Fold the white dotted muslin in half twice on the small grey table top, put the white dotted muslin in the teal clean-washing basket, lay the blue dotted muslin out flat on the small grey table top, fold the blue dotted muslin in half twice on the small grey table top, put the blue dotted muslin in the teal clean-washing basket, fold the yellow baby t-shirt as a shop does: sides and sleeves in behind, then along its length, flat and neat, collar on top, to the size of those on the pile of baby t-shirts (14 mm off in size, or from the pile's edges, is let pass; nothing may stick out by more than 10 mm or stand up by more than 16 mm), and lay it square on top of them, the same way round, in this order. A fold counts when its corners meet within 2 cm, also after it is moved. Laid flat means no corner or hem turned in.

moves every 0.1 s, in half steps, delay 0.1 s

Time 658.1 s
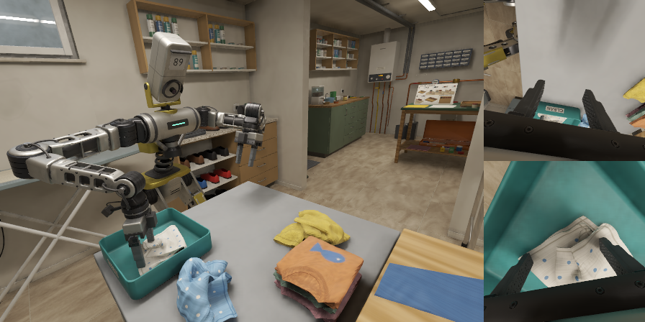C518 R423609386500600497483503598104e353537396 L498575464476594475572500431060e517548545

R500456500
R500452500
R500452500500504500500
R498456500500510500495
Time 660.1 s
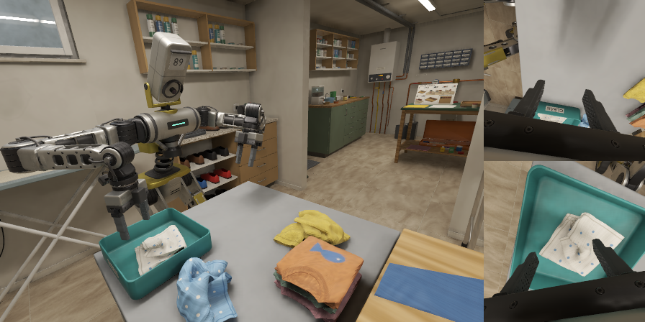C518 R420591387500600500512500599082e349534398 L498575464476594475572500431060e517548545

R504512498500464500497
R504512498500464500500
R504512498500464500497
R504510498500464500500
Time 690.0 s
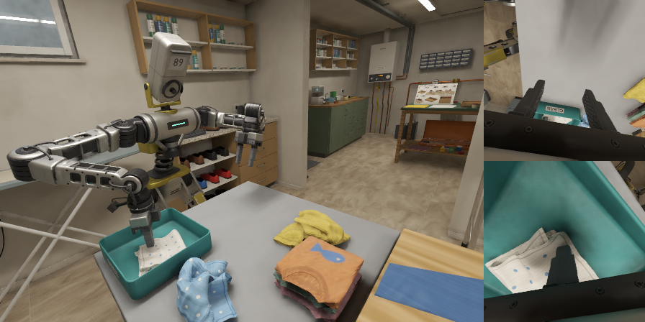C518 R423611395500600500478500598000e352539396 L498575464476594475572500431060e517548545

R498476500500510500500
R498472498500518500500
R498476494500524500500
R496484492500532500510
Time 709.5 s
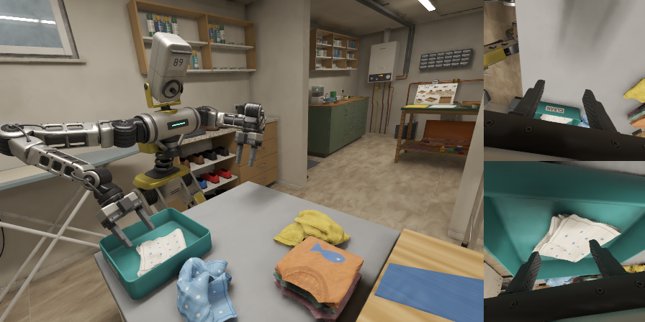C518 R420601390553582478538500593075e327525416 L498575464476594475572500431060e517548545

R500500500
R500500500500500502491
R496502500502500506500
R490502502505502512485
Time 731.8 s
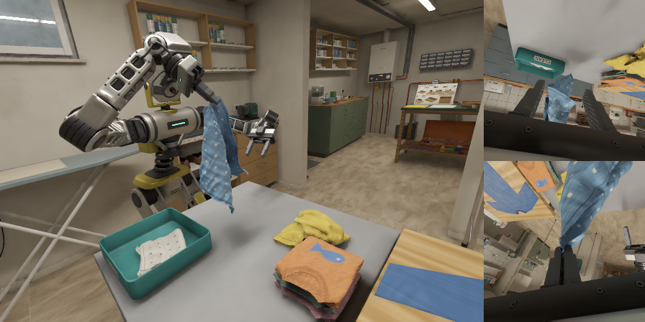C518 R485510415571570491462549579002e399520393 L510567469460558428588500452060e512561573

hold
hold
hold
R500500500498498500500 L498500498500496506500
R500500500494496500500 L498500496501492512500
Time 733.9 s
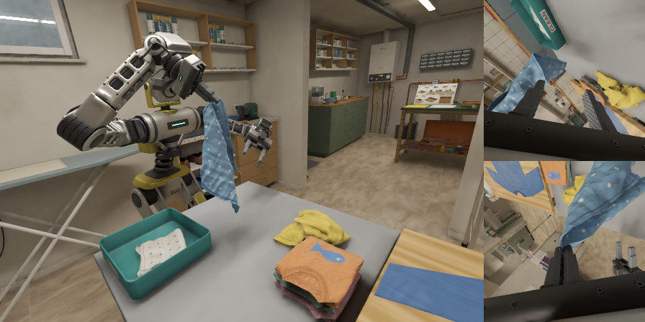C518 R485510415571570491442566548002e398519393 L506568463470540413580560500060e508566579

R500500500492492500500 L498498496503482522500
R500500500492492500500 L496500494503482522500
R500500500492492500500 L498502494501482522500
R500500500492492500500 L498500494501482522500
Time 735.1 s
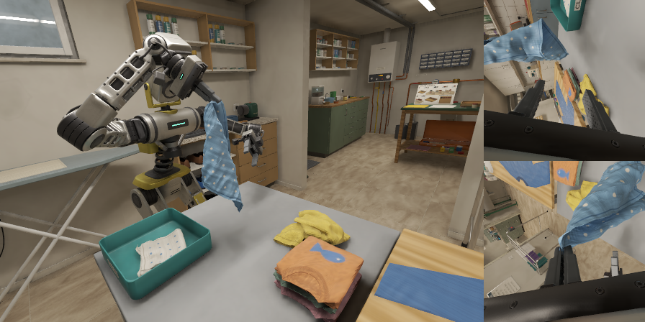C518 R485510415571569491434571525002e398519393 L505568460488534407536589528060e508566581

hold
hold
R500500500496496500500 L498500498502494510500
R500500500494492500500 L498500496503486520500
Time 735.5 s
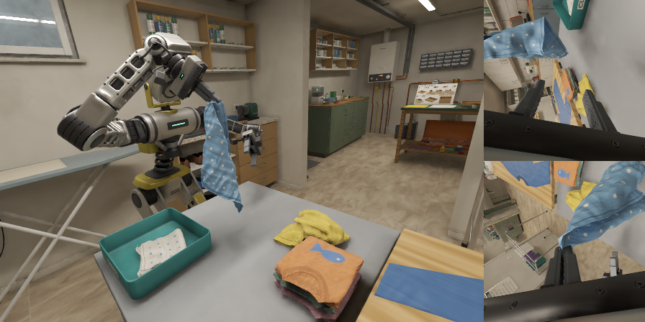C518 R485510415571570491434571525002e398519393 L505568460489534407534590529060e507566581

R500500500492492500500 L498500496503482522500
R500500500492492500500 L498500496503480522500
R500500500492492500500 L498500496503480524500
R500500500492492500500 L496500496501482524500
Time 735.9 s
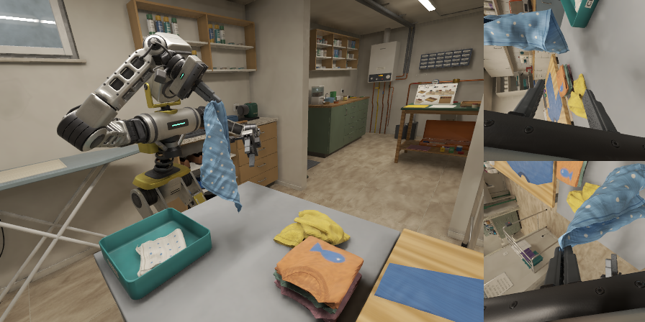C518 R485510415572569491432572516002e398519393 L504568459496535407514593534060e507569580

R500500500492494502500 L496500494501482524500
R500500500492494502500 L498500494503482522500
R500500500492492500500 L498500494503482522500
R500500500492492500500 L498502496503482524500
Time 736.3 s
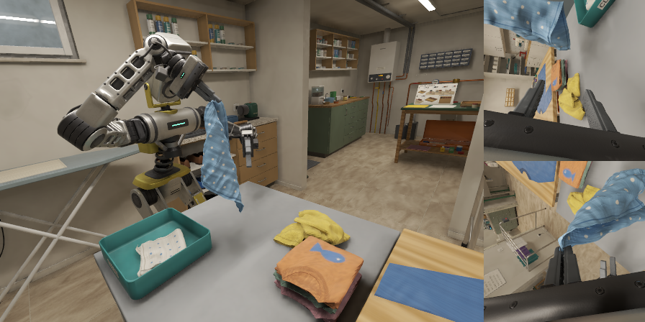C518 R485510415571570491431572509002e398519393 L503568458502537407493593537060e505573576

R500500500492492500500 L498502496501482524500
R500500500492492500500 L498500496501480522500
R498500500492492500500 L496500494503480522500
R498500500490492502500 L496500494503482524500
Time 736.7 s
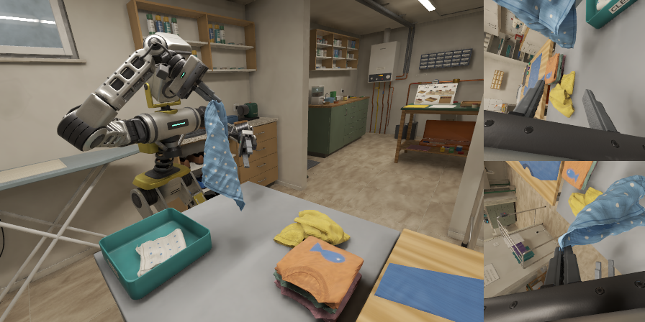C518 R485510415572569491431572501002e398519393 L503568457509539408472589535060e503578572

R500500500490490502500 L498500494503482524500
R502500500492490500500 L498500494503482524500
R500500500492492500500 L496500494503482522500
R500500500490492500500 L496500494501482522500e497508476
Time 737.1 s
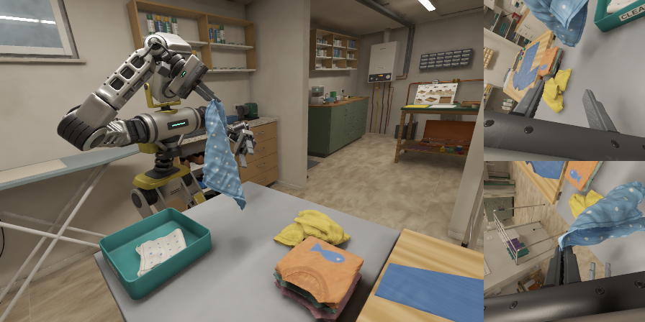C518 R485510415571569492430571491002e398519393 L502568456514543411452582532060e502581566

R500498500490490500500 L498500494501482522500
R500500500490490500500 L498500494503482522500
R500500500490490502500 L496500494503482524500
R500500500490490502500 L496500494503482524500
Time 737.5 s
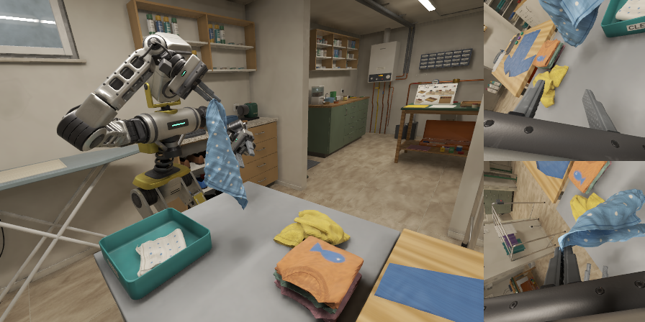C518 R485510415572569491431569481002e398519393 L501568455518548414435572526060e501583560

R500500500490490500500 L498502492503482522500
R500500500490490500500 L498500492503482522500e482518461
R500500500488490501500 L496500492501482524500e472526453
R500500500488490501500 L496502492501482524500e466528449
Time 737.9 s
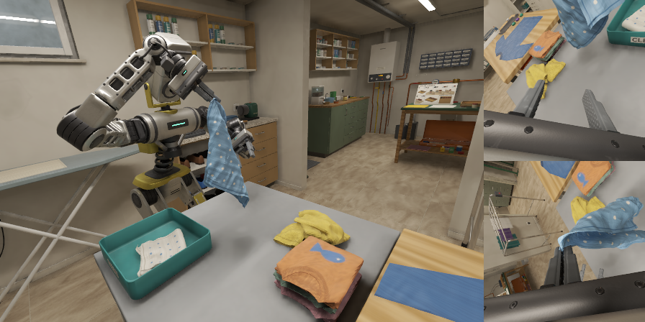C518 R485510415571569491432567471002e398519393 L501568453521553418421558518060e497587551

R500500500488488501500 L496502492503482522500e464526448
R500498500490488502500 L496500492503482520500e464520450
R500500500490492502500 L496500494503486516500e470516459
R500500500492494500500 L498502496503490512500
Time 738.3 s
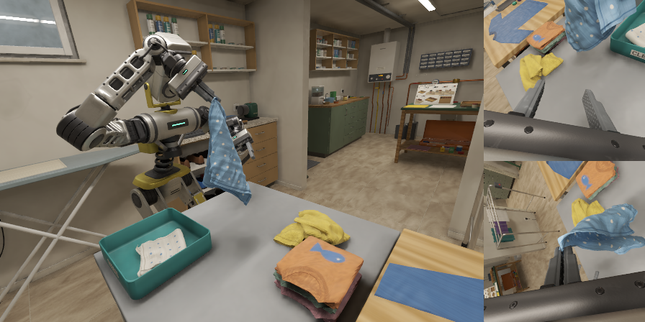C518 R485509415571570492434563460002e398519393 L499569451522558421411545508060e490591541

Le487506485
hold
L498500500500500500500
hold
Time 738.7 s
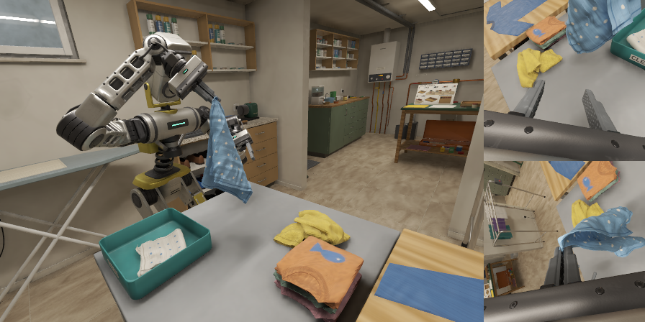C518 R485510415572569491434562457002e398519393 L499569451523559423409541505060e488592539

hold
hold
hold
hold
L498498496496504504500
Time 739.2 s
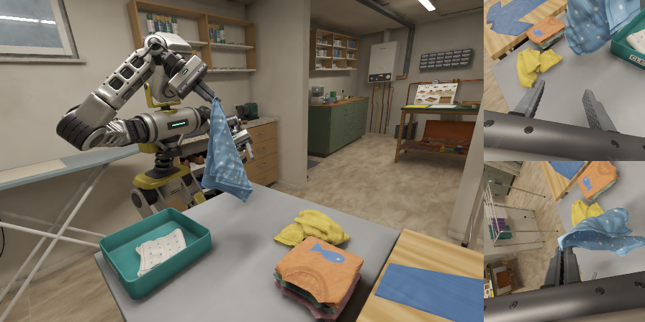C518 R485510415572569491434562457002e398519393 L499569451522559423409541505060e488592539

L494498490494510510497e484510491
L489498486491514514500e469516481
L485496483489516517500e463518478
L483496483489518519500e471512483
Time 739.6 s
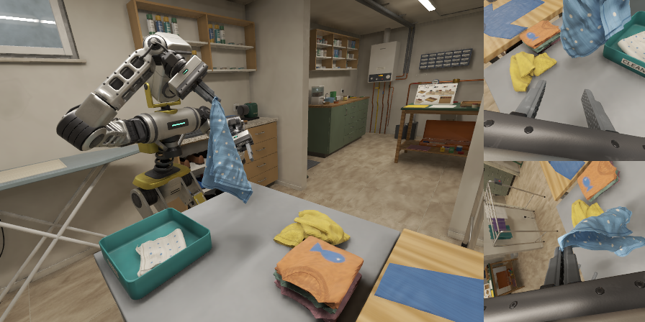C518 R485510415572569491434562457002e398519393 L497568449511557418406534510057e483595536

L483496481487520521496
L483496481487522521500
L483496481487522521497
L483496481487520521500
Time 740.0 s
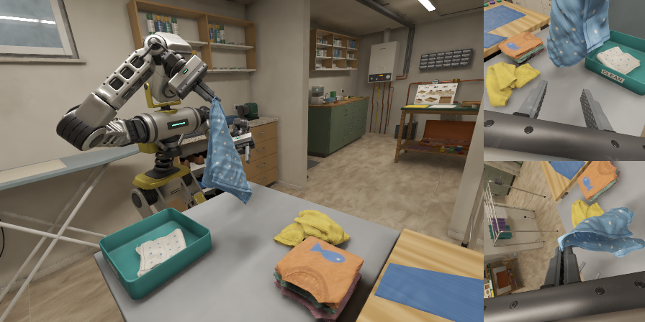C518 R485510415572569491434562457002e398519393 L494567445490549413405521523050e479596534

L483496481487520521500
L483496481487522521500
L483496481487522521496
L483496481487520519500
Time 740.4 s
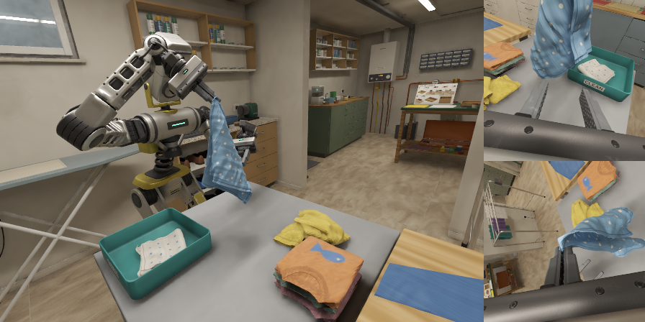C518 R485510415572569491434562457002e398519393 L490566440467536413408507538046e477596531

L483498483489518519500
L487498485491514514500
L491498488492510510500
L494498494496506506500
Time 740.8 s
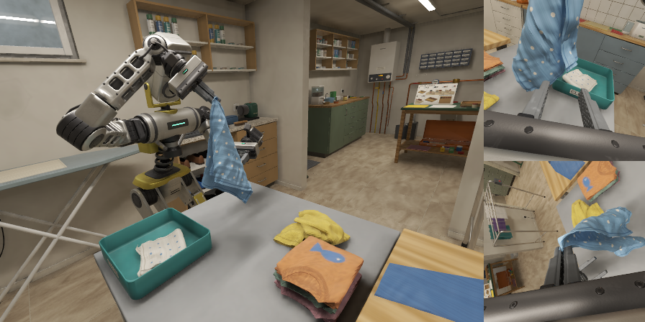C518 R485510415572569491434562457002e398519393 L487566437454525415412500547046e476596528

hold
hold
hold
L498500494498502500500
L493502486
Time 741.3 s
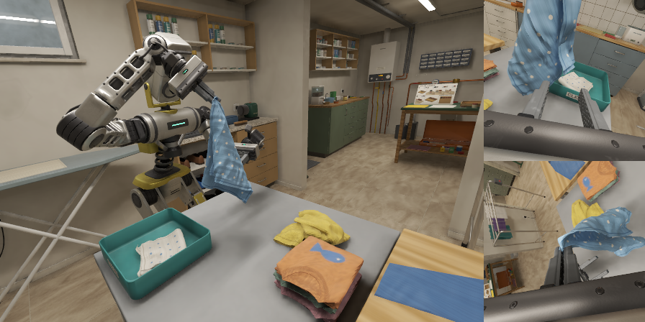C518 R485510415572569491434562457002e398519393 L486566437453524415412500548046e476595528

L487502477496502502500
L483500473496504502500
L481502471496506502500
L483502469496504504500
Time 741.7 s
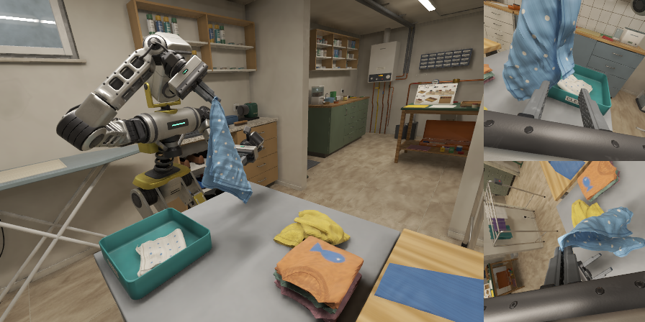C518 R485510415572569491434562457002e398519393 L483566432450521416414500551046e474594525

L483502467494504504500
L481500469494504502500
L481500471494504502500
L483500473496504502500e504492490
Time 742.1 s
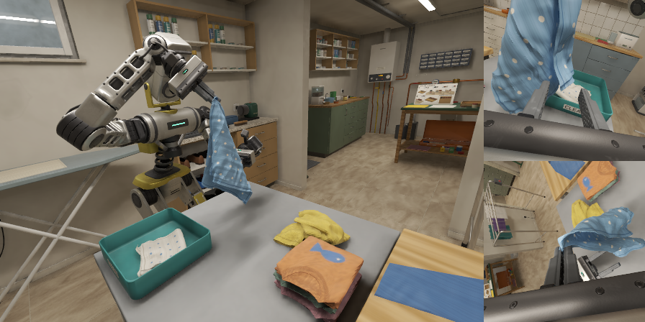C518 R485510415572569491434562457002e398519393 L479566425447517417416500554046e472593521

L487500477496504502500e512492495
L491502482e512494497
L496502490
L498500498500500500500
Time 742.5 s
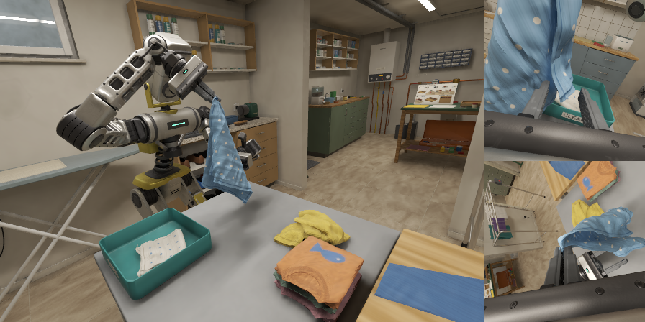C518 R485510415572569491434562457002e398519393 L477567420445514418417500556046e473592520

hold
L500500500500500500488
hold
L500500500500500500489
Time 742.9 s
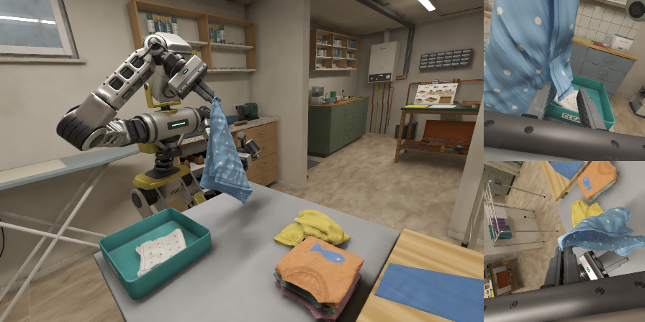C518 R485510415572569491434562457002e398519393 L476567420445514418417500556034e473592520

hold
L500500500500500500488
hold
hold
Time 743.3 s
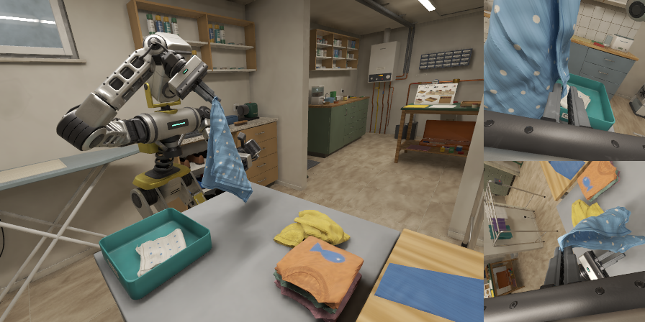C518 R485510415572569491434562457002e398519393 L476567420445514418417500556011e473592520

hold
L500500500500500500494
L500500500500500500494
hold
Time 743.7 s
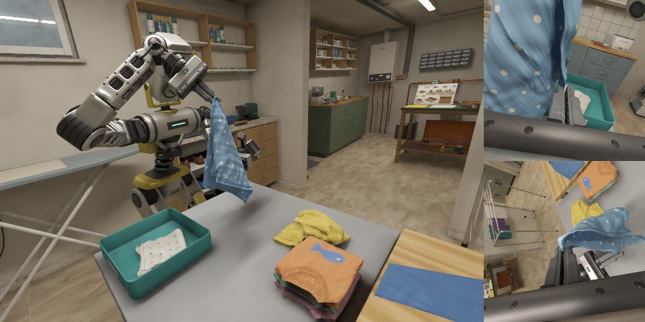C518 R485510415572569491434562457002e398519393 L476567420445514418417500556002e473592520

hold
hold
hold
hold
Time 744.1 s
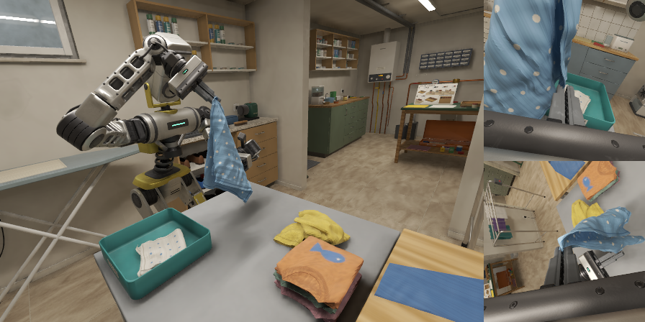C518 R485510415572569491434562457002e398519393 L476567420445514418417500556002e473592520

hold
hold
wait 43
R498504500504504500500 L511498512502498496500
R498506498510510500500 L523496523506498492500
